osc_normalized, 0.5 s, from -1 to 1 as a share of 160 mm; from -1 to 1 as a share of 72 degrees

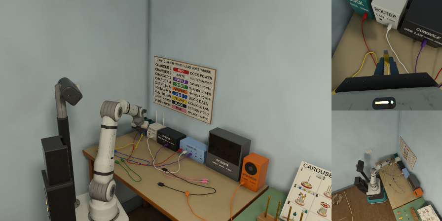R 470 407 120, 31 31 -90, 70 -72 0, 15. Base. Camera -265 -1194 970, 46 81 -36, 87 -49 3

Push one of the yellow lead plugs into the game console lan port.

[0.450, -0.228, -0.271, 0.000, 0.001, -0.357, 0.86, 0.000, 0.000, 0.000]
